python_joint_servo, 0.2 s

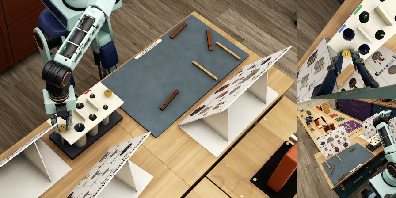R joints 10 58 -58 69 47 77 139, 501 -389 142, 0 0 -100, 41 91 0, 26. Torso joints 407. Base. Camera 1296 -801 1539, -41 42 -81, 62 78 9
arm.servo_j([0.181, 1.008, -1.018, 1.207, 0.829, 1.345, 2.423])
arm.gripper.move(0.026)
torso.move(0.407)
base.move(0.000, 0.000, 0.000)

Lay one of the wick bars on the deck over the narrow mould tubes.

arm.servo_j([0.177, 1.014, -1.032, 1.207, 0.841, 1.351, 2.513])
arm.gripper.move(0.015)
